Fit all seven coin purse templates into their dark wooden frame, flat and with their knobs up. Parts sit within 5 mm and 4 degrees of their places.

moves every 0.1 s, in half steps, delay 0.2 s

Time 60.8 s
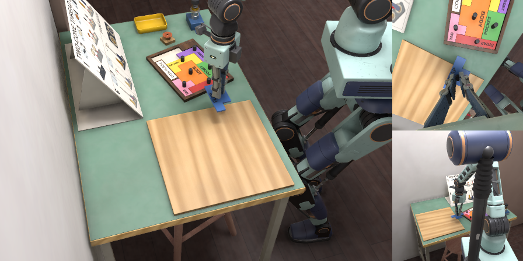C548 R522717489500600500551500586011e577584517

R438500593501566502500
R441500592502564501500
R439500591502562501500e468522527
R438500593500560500500e466526528
R438500593500556500500e467528524
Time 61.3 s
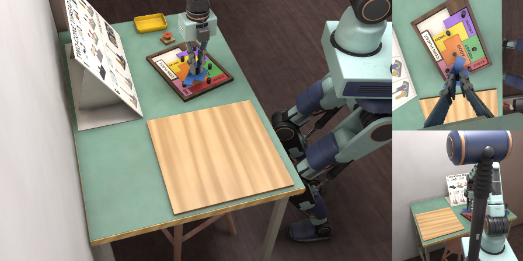C548 R505717514500600500592500539011e570588522

R441500590501552502500e465532522
R442502586502546501500e465534524
R446506581502540501500
R456518567501530502500
R469530548501520502500
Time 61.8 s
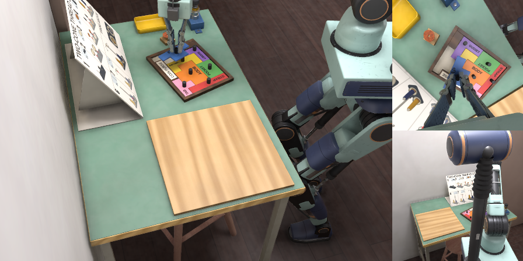C548 R487717541501600500599499484011e560597530

R485534525501510502500
R494532507
R500524500
R502516499
R501508498
